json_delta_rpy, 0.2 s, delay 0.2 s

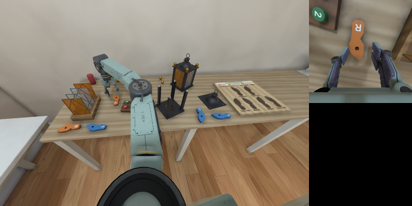R 899 114 64, 0 0 -100, 0 100 0, 57. Base. Camera 234 -22 571, 68 -19 -71, -27 -96 0

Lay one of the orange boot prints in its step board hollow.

{"arm": {"position": {"x": -2.6, "y": -5.7, "z": 5.6}, "grip": 0.39}}
